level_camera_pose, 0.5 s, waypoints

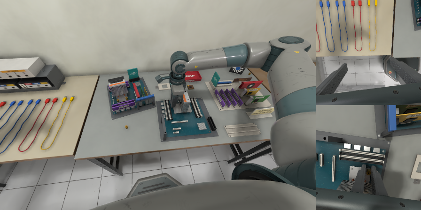R 86 525 422, 0 100 0, -10 0 100, 16. L -555 259 191, 0 100 0, 97 0 23, 128. Base. Head -12 52. Camera 564, 0 79 62, 100 0 0
R522631356500600500490500600016 L361565298500600500597500523128 B500500500 E500500

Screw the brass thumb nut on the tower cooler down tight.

R522631357500600500491500600016 L362564297500600500597500523128
